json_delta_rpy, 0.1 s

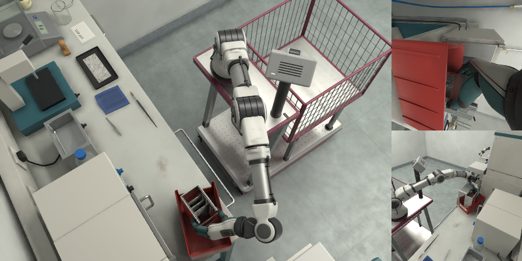R 750 428 131, 2 -84 -54, 100 3 -1, 71, tips 16 6 125, 22 92 125, 5 92 126, -12 93 122. Camera 898 688 1406, -21 -39 -89, -83 55 -5

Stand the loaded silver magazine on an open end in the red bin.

{"arm": {"position": {"x": -0.1, "y": 0.4, "z": -1.6}, "grip": 0.59}}
